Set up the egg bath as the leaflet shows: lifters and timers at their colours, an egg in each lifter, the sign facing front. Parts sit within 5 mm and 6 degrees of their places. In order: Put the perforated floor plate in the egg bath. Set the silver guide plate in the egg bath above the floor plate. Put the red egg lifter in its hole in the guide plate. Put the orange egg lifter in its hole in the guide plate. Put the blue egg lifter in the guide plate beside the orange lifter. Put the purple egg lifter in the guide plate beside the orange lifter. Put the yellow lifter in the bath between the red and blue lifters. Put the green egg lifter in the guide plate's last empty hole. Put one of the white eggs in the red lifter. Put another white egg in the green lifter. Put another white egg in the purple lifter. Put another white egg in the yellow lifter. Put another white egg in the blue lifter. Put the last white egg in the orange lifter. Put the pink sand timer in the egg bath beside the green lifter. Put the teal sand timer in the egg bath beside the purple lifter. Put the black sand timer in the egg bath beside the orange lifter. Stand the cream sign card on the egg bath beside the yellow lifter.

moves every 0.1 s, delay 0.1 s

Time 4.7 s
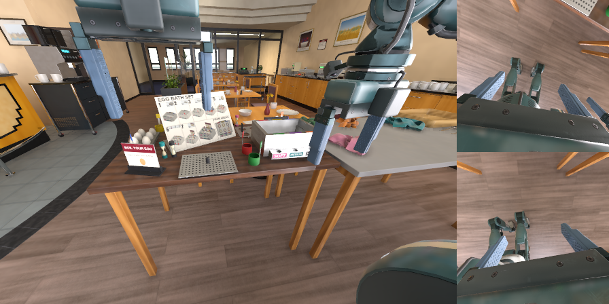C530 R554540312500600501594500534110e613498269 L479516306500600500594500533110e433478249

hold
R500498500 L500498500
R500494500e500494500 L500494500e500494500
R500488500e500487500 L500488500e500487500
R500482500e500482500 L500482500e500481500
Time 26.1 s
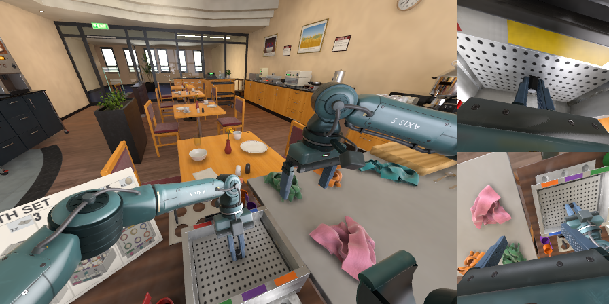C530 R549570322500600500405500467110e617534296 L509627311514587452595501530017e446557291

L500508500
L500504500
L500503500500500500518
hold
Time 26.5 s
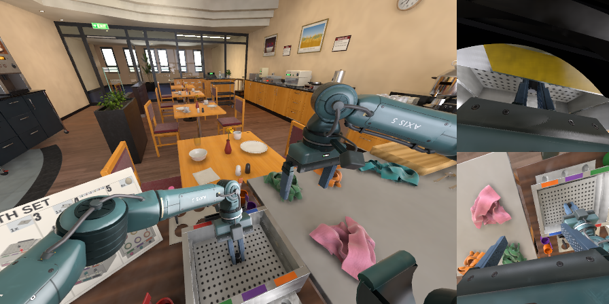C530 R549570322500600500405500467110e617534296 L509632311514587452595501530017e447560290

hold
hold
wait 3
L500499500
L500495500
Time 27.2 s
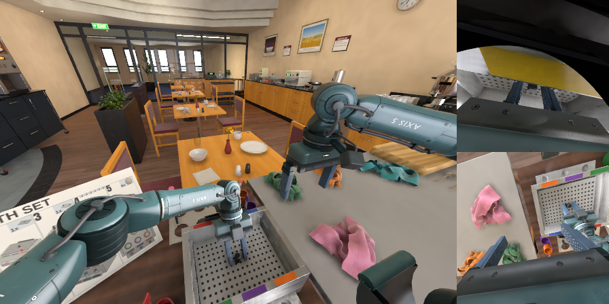C530 R549570322500600500405500467110e617534296 L509632311514587452595501530035e447560290

L499479500e495484503
L497461499
L488449496502499501500
L476446491503497501500
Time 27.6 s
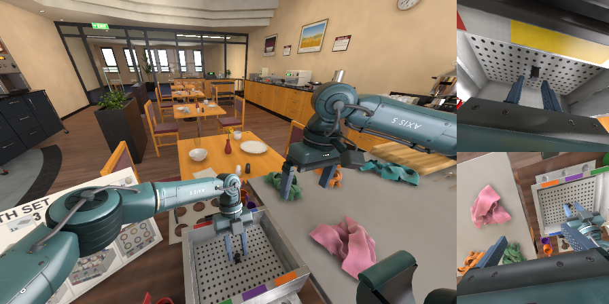C530 R549570322500600500405500467110e617534296 L509623310514587453595501531035e445554291

L465448487505495501500
L457454484506494502500
L451459482506494503500e444462478
L447465480506494503500e445465471
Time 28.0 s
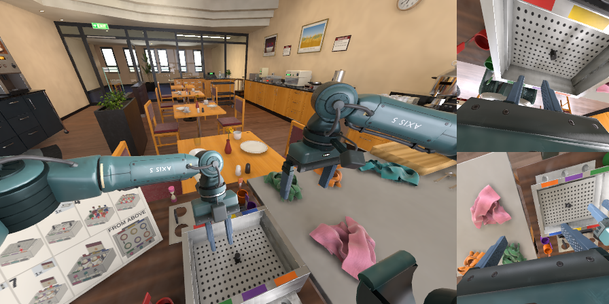C530 R549570322500600500405500467110e617534296 L495601305516591460593500537035e424537288

L445468480506493503500
L444471479506493504500
L443473479507493504500
L441476479507492504500e454483448
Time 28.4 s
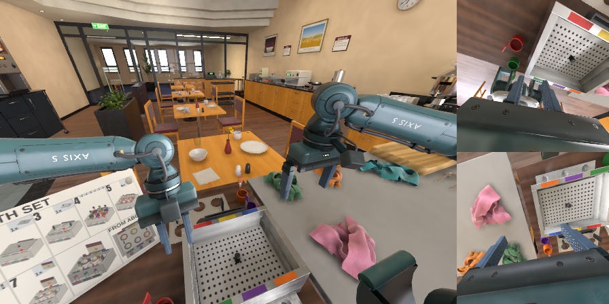C530 R549570322500600500405500467110e617534296 L472587297515595471589500546035e401524273

L440478478506492505500
L440480478506493505500
L438481478507492506500
L437483477507492506500e471506435
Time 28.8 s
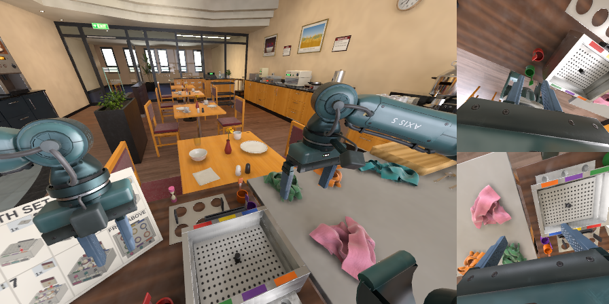C530 R549570322500600500405500467110e617534296 L447577288512598483583500556035e382520250

L437485476506492506500e477511436
L438488477506492506500e483518439
L441496479506493506500
L449503481504494505500
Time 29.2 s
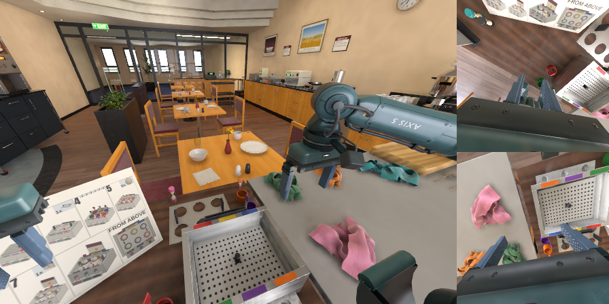C530 R549571322500600500405500467110e617534296 L421570278505600495576499565035e372525222

L468504488502496504500
L488501496
hold
hold
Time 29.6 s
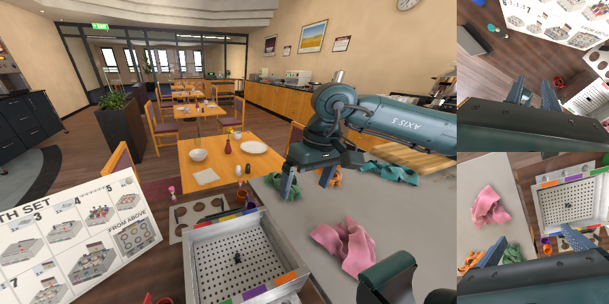C530 R549570322500600500405500467110e617534296 L407571273500600500572500569035e370533209

R482505507502500500460
R462510514503500501460
R447514519503500501460e463480535
R440517522504501502460
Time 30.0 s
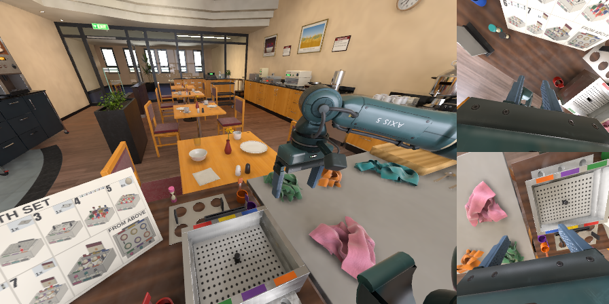C529 R541572325500600502406501467095e612531302 L407571273500600500572500569035e370532210

R438519522505501502460
R438520522505500502460
R437521522505500502466
R437522522505500502500
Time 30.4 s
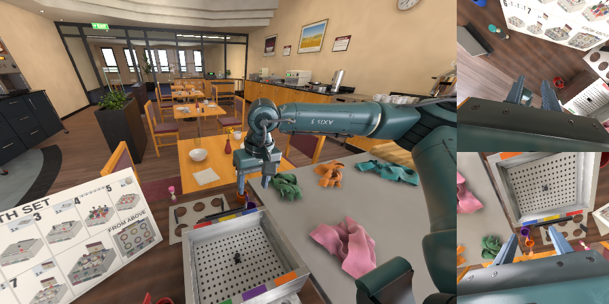C530 R515580333498600508405501468059e591525318 L407571273500600500572500569035e370532210

R438524522505500502500e442504520
R439525522505500502500e442506515
R440527521505500502500e444510510
R440529521505500502500
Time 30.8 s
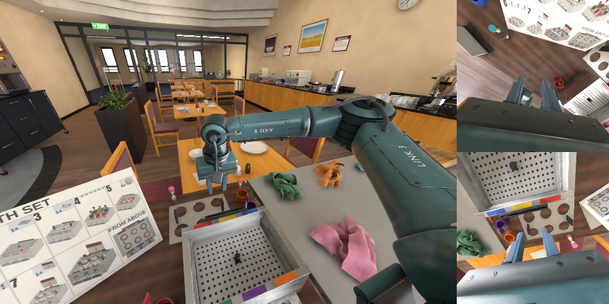C530 R489590343496599514405501467034e565527327 L407571273500600500572500569035e370532210

R442532521505500502500
R445535520505500502500
R448540519505500502500
R453544517504500502500
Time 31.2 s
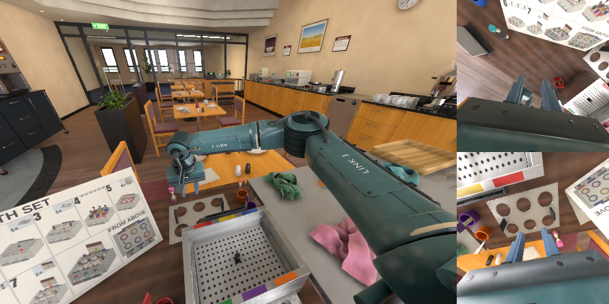C530 R464603351494598520405501467034e540535328 L407571273500600500572500569035e370532210

R465547513503500502500
R479544509503500501500
R490528505502500501500
R497511502
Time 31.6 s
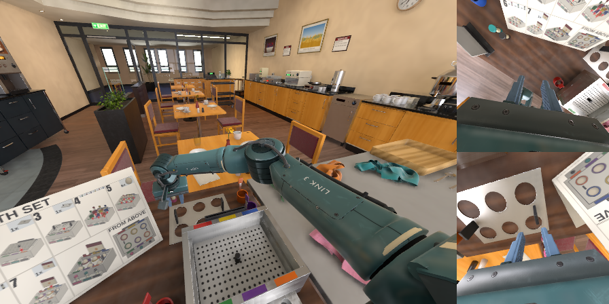C530 R448622357492597524406500467034e522549323 L407571273500600500572500569035e370532210

hold
hold
hold
R497509497
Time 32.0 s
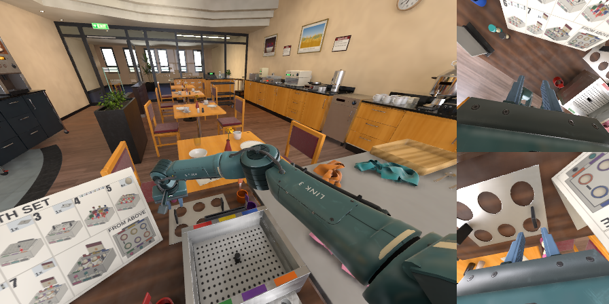C530 R447625357491597524405500467034e521551322 L407571273500600500572500569035e370532210

R493519494500499500500
R494526495500498500500
R498526498
R501524500
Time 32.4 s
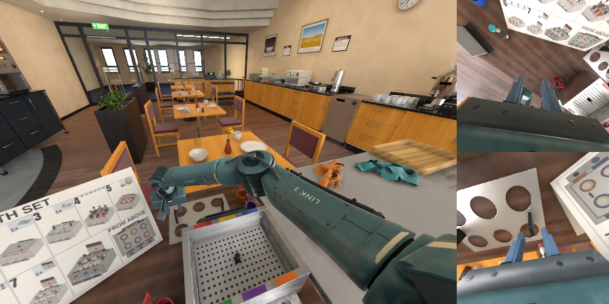C530 R445631355491597524406500466034e518555320 L407571273500600500572500569035e370532210

R500518500501500500466
R499510500
R500504500500500500500
hold
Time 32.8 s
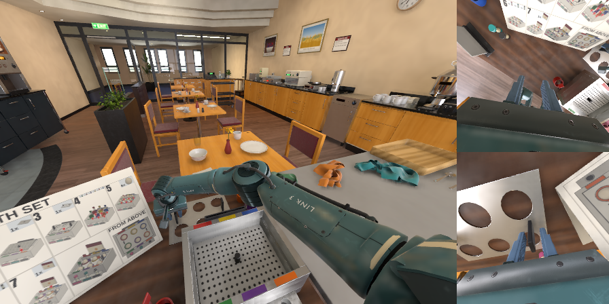C530 R445639355491596525406500466024e517560319 L407571273500600500572500569035e370532210

R500499500
hold
R500497500
R500483500
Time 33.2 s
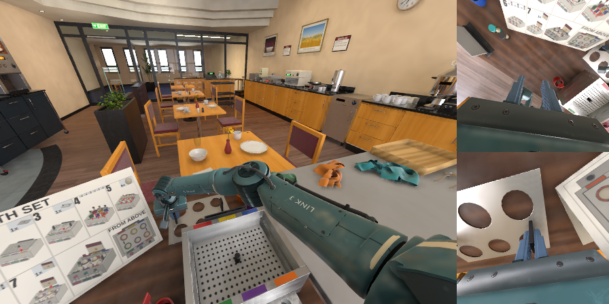C530 R445639355490596524406499466008e517560319 L407571273500600500572500569035e370532209

R500466501
R500450500
R500441499
R500435499500500499500
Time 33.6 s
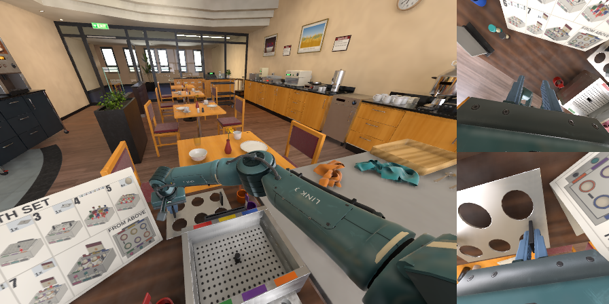C530 R445627355490596524406499466008e520553321 L407571273500600500572500569035e370532209

R502436497
R508440489
R515446479
R524462467500501499500e529467505
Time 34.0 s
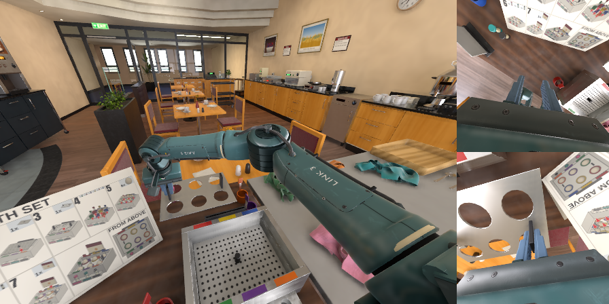C530 R447601353490597524406499466008e525538323 L407571273500600500572500569035e370532209

R532480456e533474505
R536494450e533481504
R537501450500501498500
R537506450 L500500500
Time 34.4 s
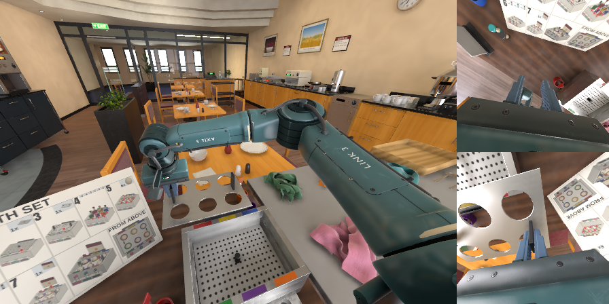C530 R459590336490596524406499467008e539526326 L407571273500600500572500569035e370532209

R537510449500501498500
R536513451
R534517453500501498500
R527522463
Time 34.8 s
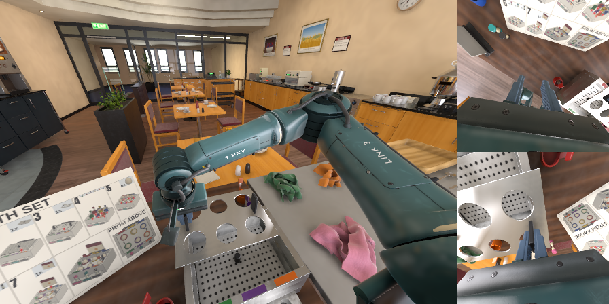C530 R475594314491597524405499469008e549524326 L407571273500600500572500569035e370532209

R518523476
R509515488
hold
hold
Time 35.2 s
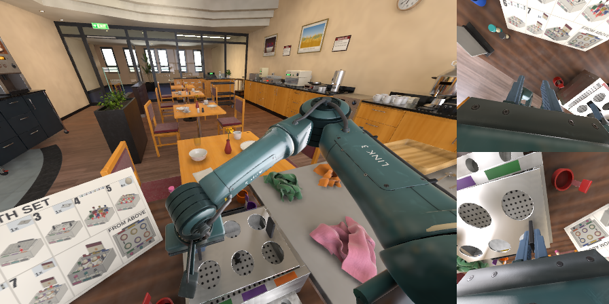C530 R483603303491597524405499470008e550527327 L407571273500600500572500569035e370532209

R500499500501500498500
hold
hold
R503509502501499497500e498501501
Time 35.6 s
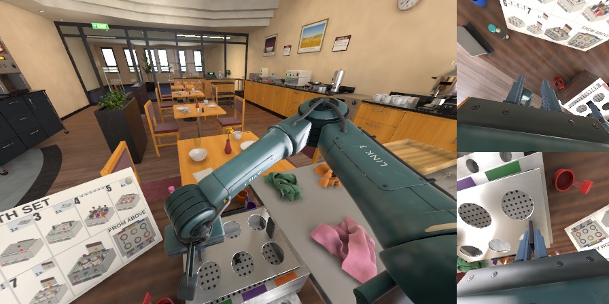C530 R483603303492597524405500470008e549527327 L407571273500600500572500569035e370532209

R505517504501498497500e499504502
R504514503
R502507501
R501507499
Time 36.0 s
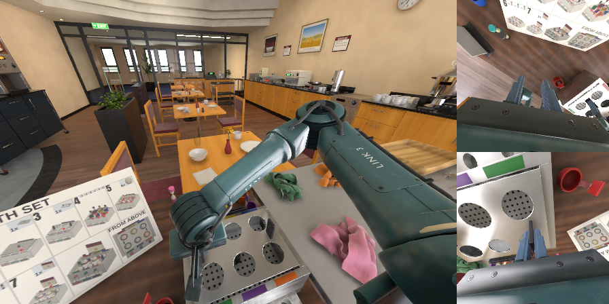C530 R485608304493597524405501468008e549529328 L407571273500600500572500569035e370532209

R501509499
hold
R500501500
hold
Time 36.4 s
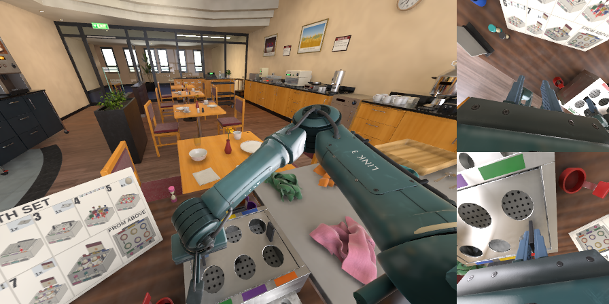C530 R485611304493597524405501468008e548531328 L407571273500600500572500569035e370532209

hold
R501510500
R501520500 L502501500500497500493
R501518500 L512505503500481500500
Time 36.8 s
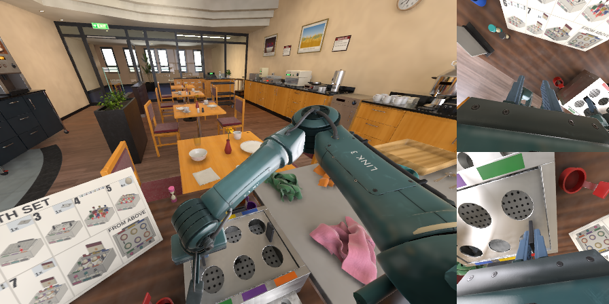C530 R485613304493597524405501468008e548532328 L407571273500600500572500569035e370532210

R500509500501500498500 L523509506500464500500
R501503500 L529511507500456500500e502486519
R501503500500500500518 L530513507501454499500e504485520
L529514507501453499500e505487523
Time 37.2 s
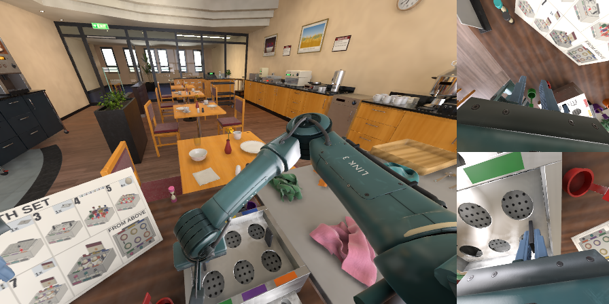C530 R485618304493597524405501468008e546535329 L415574275500600499535501594028e370529215

L530515508500453499500e505488526
L530516507500454500500e507486528
L529517507501453500500
R500498500 L530518507501453499500
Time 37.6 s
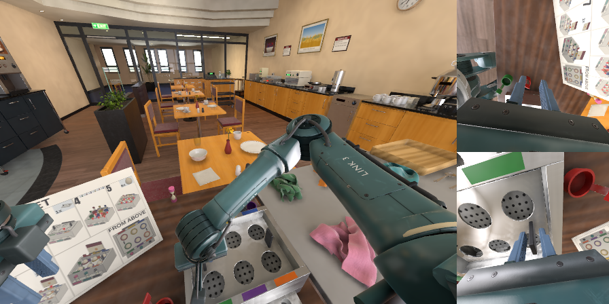C530 R485619304493597524405501468026e547536329 L428581278500600499468500595028e373523227

R500495500 L530520507500454499500
R500479500 L530523508500453499500e516489536
R501464504499498500500 L529526508501453499500e519491536
R507464522496488498500 L529531507501453500500
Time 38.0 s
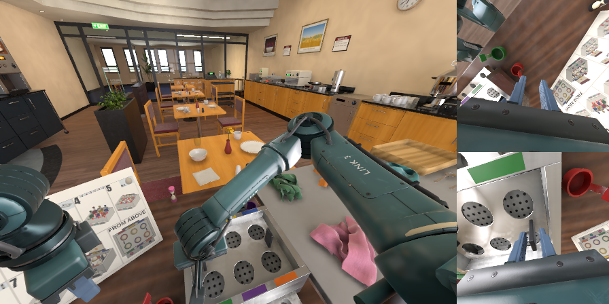C530 R485615304493597524405501468026e547534328 L441590281500600500415500552028e379519242

R515474541492476496503 L529537507500455499500
R519486552491471495500 L522541506500466499500
R520493555491469495500 L515541504501477500500
R521498556491467493500 L507527502501488500500
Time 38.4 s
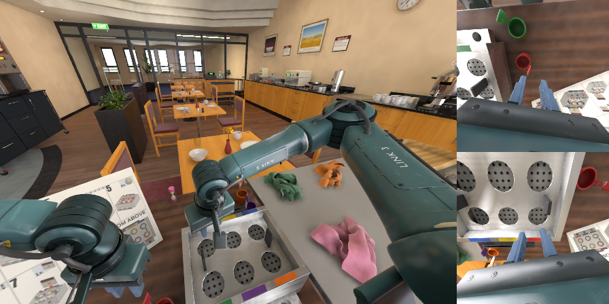C530 R490603319492599514418502442029e564528327 L452605283500600499400500493028e388521259

R523499559492465492500 L502511501500495499500e503503505
R524501560494465491500 L500501500
R524502561495464491500
R523504561496464490500
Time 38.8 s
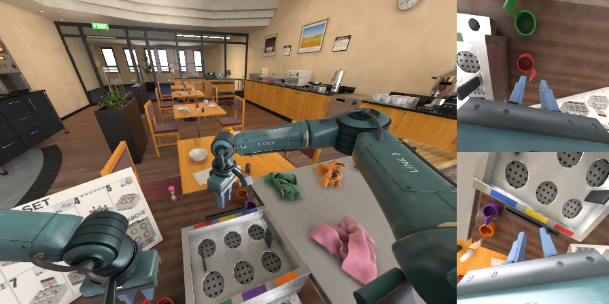C530 R499602345500600501456501410029e570533327 L454613284500600500402500481028e390523263

R524505562498465490500
R524508562500465490500
R523510563501465490500
R520515555502469490500
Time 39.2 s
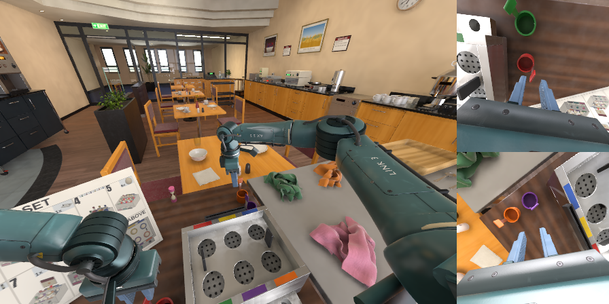C530 R509605372514599500506500400029e562537329 L454612284500600500402500481028e390523263

R516520546503474492500
R510515529503484495500
R503506512502493498500
hold
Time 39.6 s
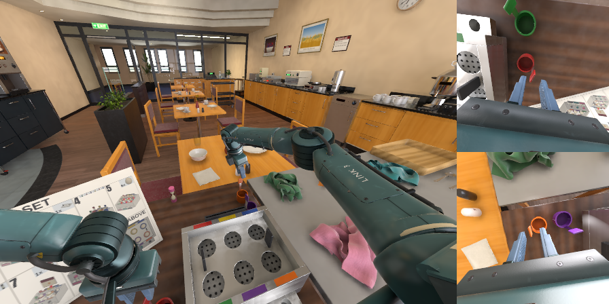C530 R516611391524597509541499409029e551544330 L454612284500600500402500482028e390523263

hold
hold
hold
R500512502501499500500 L500511502500515501500
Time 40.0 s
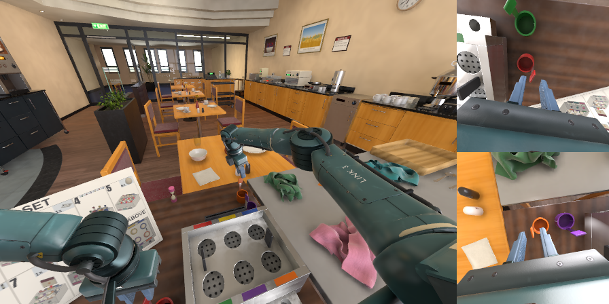C530 R516611392524597511542499409029e550544330 L454612284500600500402500482028e390523263

R500524503501498500500 L500522503501527501500
R500528503 L500525503500521500500
R499521501500500500471 L500520502500508500472
R500512500 L500512500
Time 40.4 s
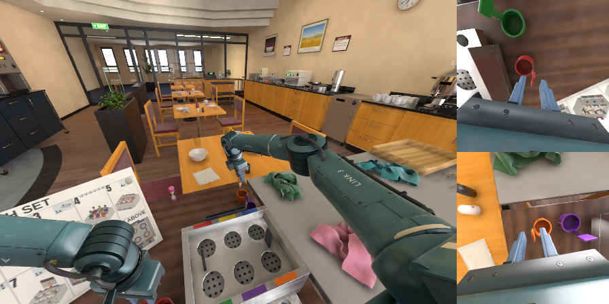C530 R515619393523597512544500410029e549548329 L454620285500600500400500507028e391528266

hold
hold
hold
hold
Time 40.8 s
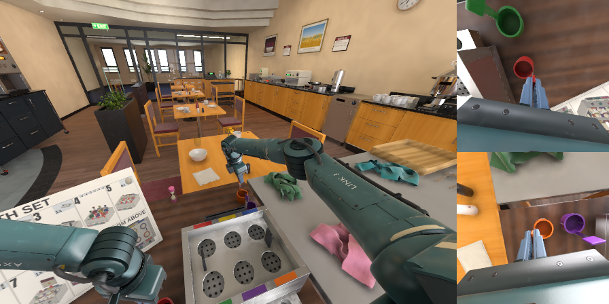C530 R515622393524597512543500410004e548550329 L454623285500600500400500509004e392530267

hold
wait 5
L500497500
L499486503500501500500
L496473508500502500500
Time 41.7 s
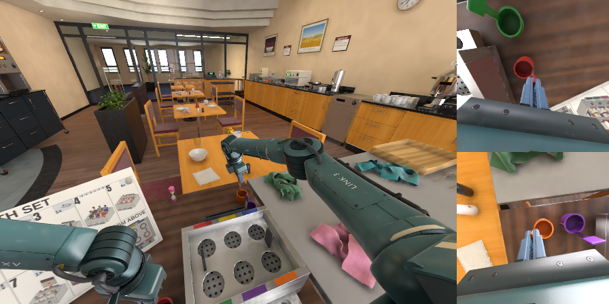C530 R515622393524597512543500410003e548550329 L454622285500600500400500509003e392530267

L488464520500506500500e495478485
L481462533500510500500
L479464542500514500500
L479466546500516500500
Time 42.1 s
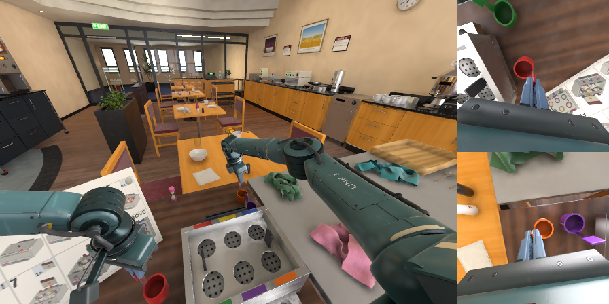C530 R515622393523597512543500410003e548550330 L448607296500600500402500520003e389522261

L483467548500519500500
L489467549500523500500
L502467548500527501500
L516469543501530501500
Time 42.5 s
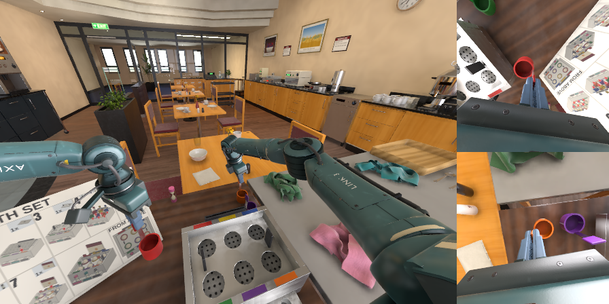C530 R515622393524596512543500410003e548550329 L442592317500600500412501548003e391520262

L535474531501532500500
L549482517500531500500e536494526
L557492505500528500500
L559502496501524500500
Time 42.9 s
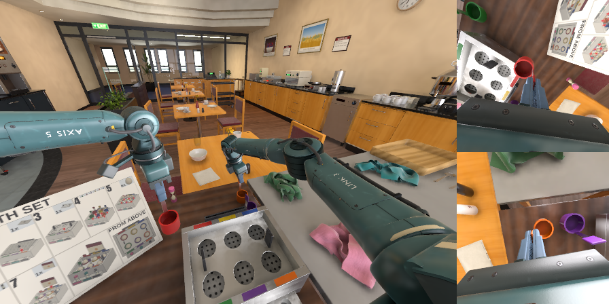C530 R515622393524596512543500410003e548550329 L459582328500600500443500582003e404519274

L556514490501519500500
L551523488500515500500
L536530490500510500500
L519531494500505499500
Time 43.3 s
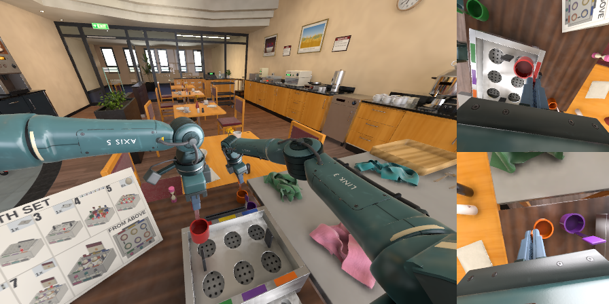C530 R515622393524597512543500410003e548550329 L481589324499600500467500594003e419521282

L507520497
hold
hold
hold
L497504500
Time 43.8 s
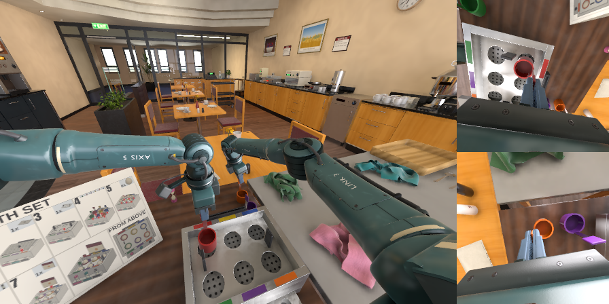C530 R515622393524597512543500410003e548550329 L485596323500600500469500595003e422525285

L495508500500501500500
L497508499
L499505500
L500505500
